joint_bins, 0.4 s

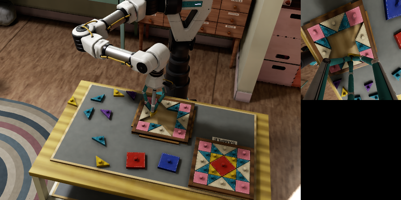R joints 84 56 -73 103 -94 100 -63, 506 -230 900, 0 0 -100, 33 -94 0, 4, tips 0 -6 199, 7 7 199, -7 5 200. Torso joints 289. Base. Camera 1579 -434 1992, -71 13 -69, 13 99 5

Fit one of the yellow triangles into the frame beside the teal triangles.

129 101 119 134 124 125 102 16 128 128 128 128 128 128 128 128 128 128 128 128 128
